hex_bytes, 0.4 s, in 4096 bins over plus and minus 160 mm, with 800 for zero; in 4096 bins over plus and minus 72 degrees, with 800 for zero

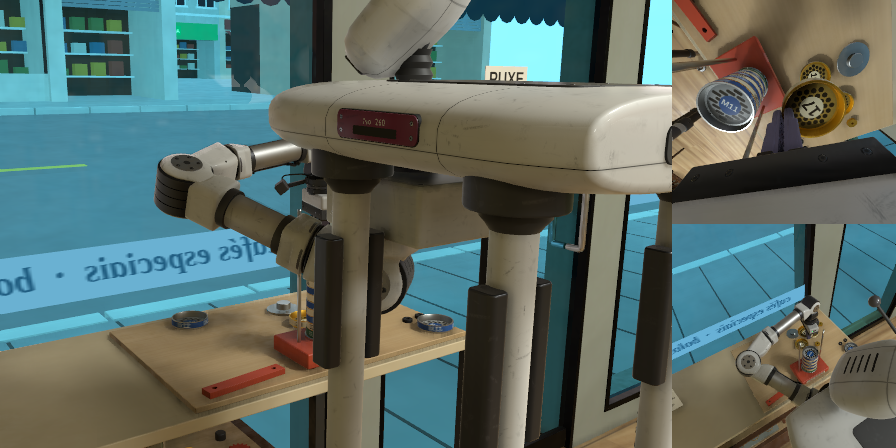R -26 370 1467, 0 100 1, -41 -1 91, 3. Base. Camera 583, 0 21 98, 100 -1 0

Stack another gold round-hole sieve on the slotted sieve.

89C3C86C3802811710FFF800800800
